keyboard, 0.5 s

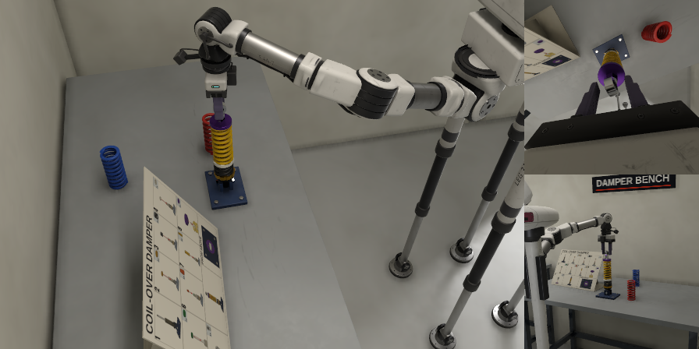R -105 857 1022, 0 100 0, -1 0 100, 46. Base. Camera 1937, 0 73 68, 100 0 0

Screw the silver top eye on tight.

> q7 x46
